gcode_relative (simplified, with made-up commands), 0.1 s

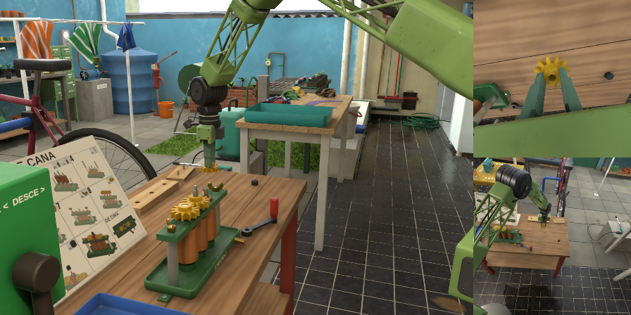R 978 -72 116, 1 -1 -100, 48 -88 1, 26. Base. Camera 59 792 524, 65 -70 -29, -73 -68 0

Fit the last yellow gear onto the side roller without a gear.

G91 G1 X-15.5 Y17.0 Z8.3 A0.2 B0.1 C0.6 S0.2
